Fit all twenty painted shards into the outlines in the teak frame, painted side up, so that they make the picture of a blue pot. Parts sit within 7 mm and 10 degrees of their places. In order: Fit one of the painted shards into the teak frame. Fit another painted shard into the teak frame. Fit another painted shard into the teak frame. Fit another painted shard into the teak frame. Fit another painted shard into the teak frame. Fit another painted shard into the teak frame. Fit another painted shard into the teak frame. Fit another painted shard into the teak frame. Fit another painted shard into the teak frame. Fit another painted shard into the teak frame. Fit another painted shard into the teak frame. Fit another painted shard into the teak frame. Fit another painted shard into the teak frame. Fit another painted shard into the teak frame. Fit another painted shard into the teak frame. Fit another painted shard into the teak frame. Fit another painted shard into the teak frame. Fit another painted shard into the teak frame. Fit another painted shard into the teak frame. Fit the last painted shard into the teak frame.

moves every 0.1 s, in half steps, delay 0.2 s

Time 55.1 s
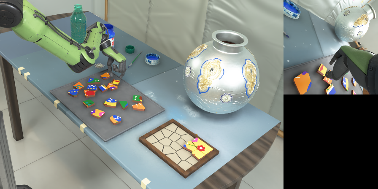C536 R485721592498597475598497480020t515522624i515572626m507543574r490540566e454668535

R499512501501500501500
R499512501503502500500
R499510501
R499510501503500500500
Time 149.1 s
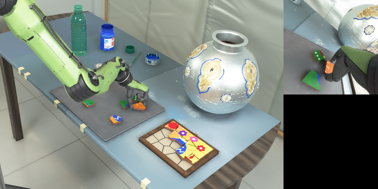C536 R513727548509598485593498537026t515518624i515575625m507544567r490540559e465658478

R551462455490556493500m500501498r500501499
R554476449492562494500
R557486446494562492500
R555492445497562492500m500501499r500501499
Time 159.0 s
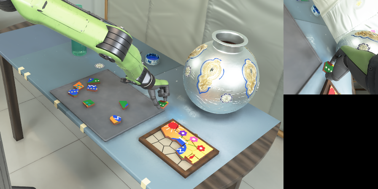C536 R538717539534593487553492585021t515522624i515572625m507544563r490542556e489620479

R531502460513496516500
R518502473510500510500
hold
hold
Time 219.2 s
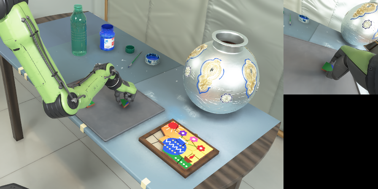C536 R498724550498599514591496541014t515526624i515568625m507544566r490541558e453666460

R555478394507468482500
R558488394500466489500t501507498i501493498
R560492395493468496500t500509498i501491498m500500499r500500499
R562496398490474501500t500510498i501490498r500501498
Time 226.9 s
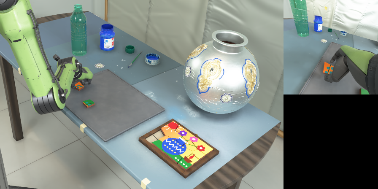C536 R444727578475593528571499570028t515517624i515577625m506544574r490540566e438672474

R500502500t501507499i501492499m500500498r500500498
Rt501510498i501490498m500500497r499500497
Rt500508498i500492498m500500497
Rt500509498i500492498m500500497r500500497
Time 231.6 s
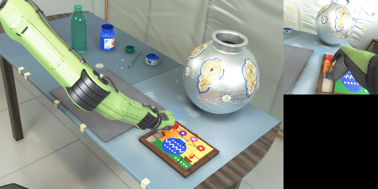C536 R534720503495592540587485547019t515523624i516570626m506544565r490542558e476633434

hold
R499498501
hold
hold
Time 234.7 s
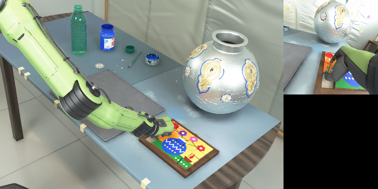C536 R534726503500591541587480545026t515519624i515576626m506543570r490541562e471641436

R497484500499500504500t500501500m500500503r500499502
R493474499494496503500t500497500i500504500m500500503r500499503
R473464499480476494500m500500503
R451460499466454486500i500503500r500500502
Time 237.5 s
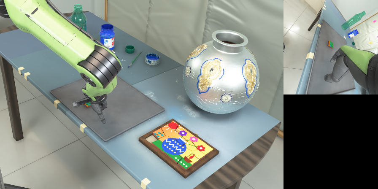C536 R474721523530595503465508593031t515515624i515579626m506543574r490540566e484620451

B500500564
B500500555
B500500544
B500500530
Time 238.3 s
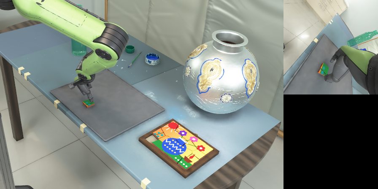C536 R458721549528595511443508582031t515515624i515579626m506543574r490540566e486620480

hold
R501520501508500500500
R501540501516502501500t500501500i500499500
R500538500514502503500t500506499i500495499
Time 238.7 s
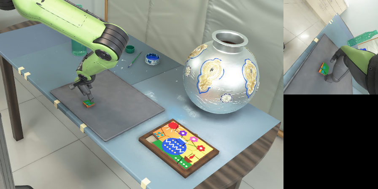C536 R459722548528595511443507582031t515515624i515579626m506543574r490540566e486621480

R499524499510500501500t500504500i500496500
R499514501t500511500i500489500
Rt500502500i500497500
R500502500t501507499i501492499m500500498r500500498
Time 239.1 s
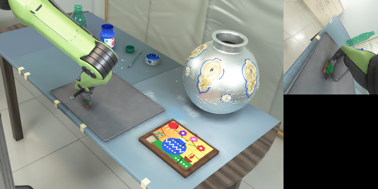C536 R459729549527594520444499583023t515520624i515574626m506543574r490540566e478632471

Rt501512497i501489497m500500497r500500497
Rt501508499i500493499m500500497
Rt501506499i500495499m500500497r500500497
R500500500t501504500i500497500m500500497r500500497
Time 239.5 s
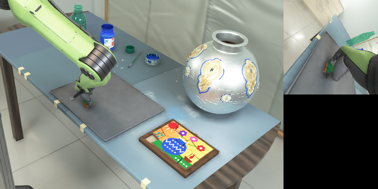C536 R459729549527594520444499583020t514522624i515571625m506543571r490540563e478632470

R500496500i501496499m500500497
R500490500497500500500m500500497r500501498
R500480503494500500500t501506499i501493499m500501498r500501498
R501474504492502500500
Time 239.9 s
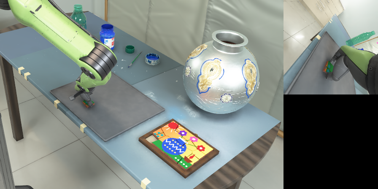C536 R459728549527594519443500582021t515522624i515572625m506543567r490540560e479631471

R510468513486520494500
R521462518483540489500
R533470518489556486500
R540482517494566486500
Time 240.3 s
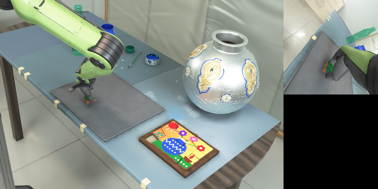C536 R460723550531595509452508587021t515522624i515571625m506544566r490541559e483626476

R541490513500570486500t500508499i501493499r500501500
R541492513501572487500t500509498i501491498m500500499r500501499
R541492516503572489500t500510498i501490498m500501498r500501498
R542492517504572490500t500511498i501488498
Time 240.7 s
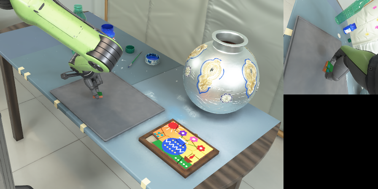C536 R469719552539591488499514599020t515522624i515572626m506544566r490542559e482630479

R544494516506572492500t500513497i501487497m500501498r500501498
R542494514506572492500
R544494513504572490500
R544494513504572490500m500500499
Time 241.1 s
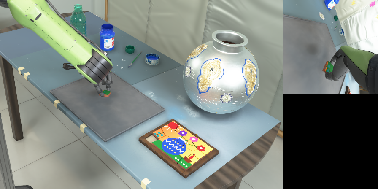C536 R477718555533590471551509586020t515523624i515571625m506545564r490543556e474643481

R544496513504572490500
R545498511504572490500
R547498510504570487500
R547498510504570487500
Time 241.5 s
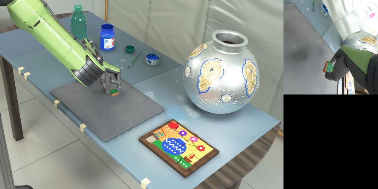C536 R486717557520589459588502547020t515523624i515571625m506545563r490543556e467653492

R547500510506570486500
R547502510506570486500t501512498i502489498
R545502509507570484500t501513497i502487497
R544502507507568484500
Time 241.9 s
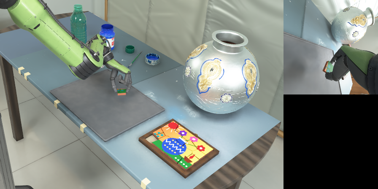C536 R495718560505590456600492496020t515523624i515571625m506545563r490543556e462657508

R533502501507554487500
R521502499504538490500
R510500496503520494500
Rt500509498i501491498
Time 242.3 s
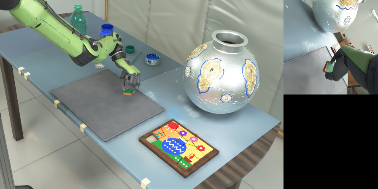C536 R502719562495592460587485453020t515523624i515571625m506545563r490543556e459654525

Rt500506499i501495499m500500501
R499500499500500500500m500499502r500499501
R500500500r500499502
Rm500499502
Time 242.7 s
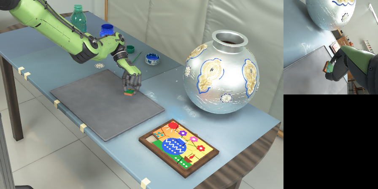C536 R503719561494592461584483448021t514522624i515571625m506545563r490543556e458653528

hold
B500500492
B500500477
B500500459
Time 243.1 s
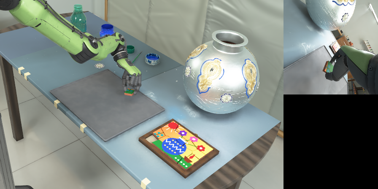C536 R503719561494592461584484448020t514522624i516572625m506544565r490542558e458653528

R503500497 B500500446
B500500436
R500500497 B500500430
B500500429
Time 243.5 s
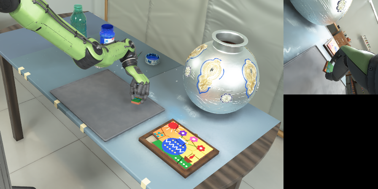C536 R513719543489592462576483438020t514522624i516572625m506544565r490542558e463653518

B500500432
B500500440
B500500451
B500500464
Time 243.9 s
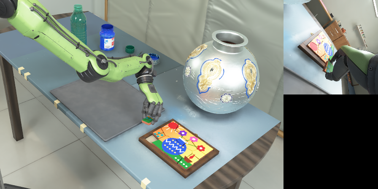C536 R525719509481592466560483422020t514522624i516572625m506544565r490542558e471653493

R499498501 B500500480
hold
R499498504
hold
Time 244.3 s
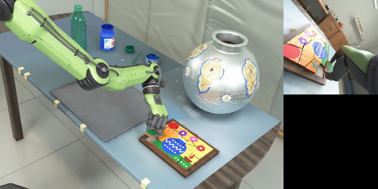C536 R527719497479592467554484418020t514522624i516572625m506544565r490542558e473653486

hold
hold
R500512503503498500500
R500522506504496501500
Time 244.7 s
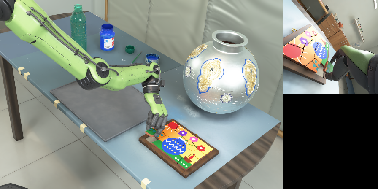C536 R527719498479592467555484418020t514522624i516572625m506544565r490542558e472653486

R499524504504498501500
R500518503503500500500
R499514501503500500500
R500508500
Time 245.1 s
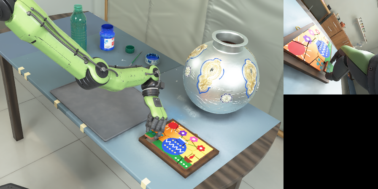C536 R527723499478593469556486418020t514522624i516572625m506544565r490542558e472654487

R503504500501500499500t501506499i500494499m500500501r500500501
R504502501t501505499i500495499
R503502500501500499500t500502500i500498500m500501500r500499500
Rt500499500i501501500m500500499r500500499
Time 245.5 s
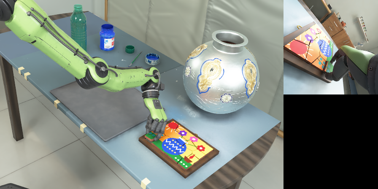C536 R527725499479593471556487418021t515522624i515572625m506544566r490542558e472654488

R500502500t500498500i501502500
Rt499497500i500503500
R500500500t500497500i500503500
Rt500497500i500503500m500500502r500500501
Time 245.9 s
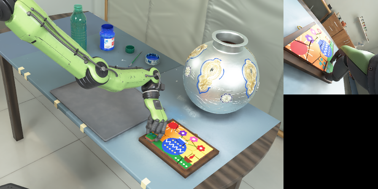C536 R527725499479594471556488418024t515520624i516574625m506544565r490542558e472654489

Ri500502500m500499505r500499505
R499498501m500500506r500498506
R497498503i499500500m500500506r500499505
R496498504m500500504r500499504
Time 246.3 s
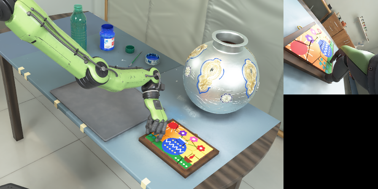C536 R527725499479593471556488418028t514517624i516577626m506543570r490541562e472654488

R496496504
R497490506m500500501
R499480504497500500500m500500501
R496466501496494499500t500493500i500507500
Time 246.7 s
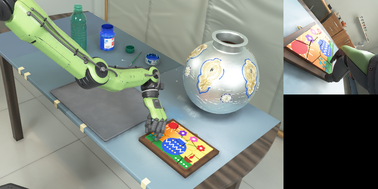C536 R527725500479593471556487418028t514517624i515577625m506543573r490540565e471654488

R486450500493484496500t500484500i500516500
R475444497493474493500t500479500i500521500
R463450494496468490500
R456456493499462490500t501492500
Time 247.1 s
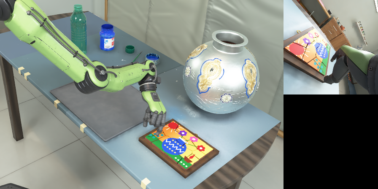C536 R525716500484593466562483423043t514507624i515588626m506543574r490540566e471654483

R451458493501456490500
R446454491504454490500
R435450489506454492500
R425448487507454493500
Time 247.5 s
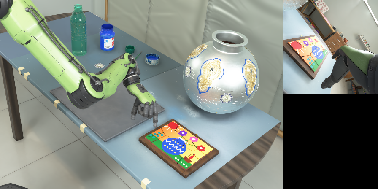C536 R516706498502593464580477445061t515495624i515599626m506543574r490540566e470654463

R414446484510456493500
R412448483513464496500
R426460486511476500500
R452476491507486501500
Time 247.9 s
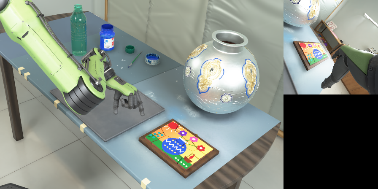C536 R501695495518595474593474472061t515495624i515599626m506543574r490540566e472643444

R479490499
hold
hold
hold
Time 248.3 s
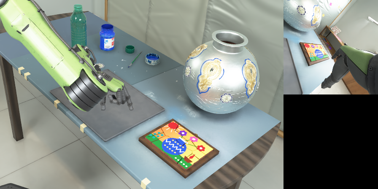C536 R492690493520596480595476480061t515495624i515599626m506543574r490540566e474634437

hold
hold
hold
hold
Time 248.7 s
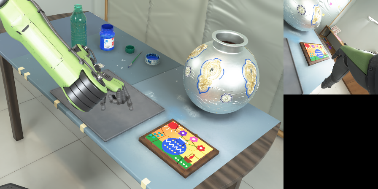C536 R492690493520596480595476479061t515495624i515599626m506543574r490540566e474635437

hold
hold
hold
hold
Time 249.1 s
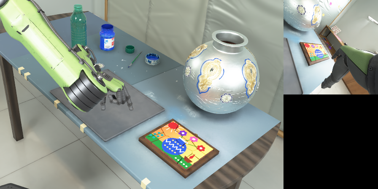C536 R492690493520596480595476479061t515495624i515599626m506543574r490540566e474635437

done
